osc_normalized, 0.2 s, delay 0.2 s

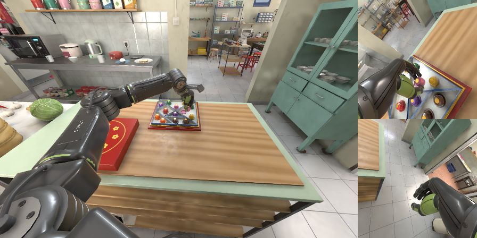R 290 -446 229, 0 0 -100, 97 -25 0, 15, tips 15 32 125, 21 62 125, 4 62 125, -12 62 122, -27 64 109. L 641 260 94, 0 1 -100, -100 1 0, 23, tips 15 -27 124, 24 -65 125, 6 -64 125, -11 -42 58, -22 -41 52. Base. Head 27 39. Camera 97 38 475, 70 36 -62, 46 -89 0

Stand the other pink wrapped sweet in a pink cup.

[0.002, 0.002, 0.000, 0.000, 0.000, 0.000, 0.69, 0.000, 0.000, 0.000, 0.000, 0.000, 0.000, 0.000, 0.000, 0.000, 0.000, 0.000, 0.000, 0.000, 0.000, 0.000, 0.038, 0.083, 0.000, 0.001, -0.001, 0.019, 0.84, 0.006, -0.027, -0.006, 0.002, 0.011, 0.002, 0.000, 0.006, -0.001, 0.000, 0.000, 0.000, 0.000, 0.000, 0.000, 0.000, 0.000, 0.000, 0.000, 0.000]
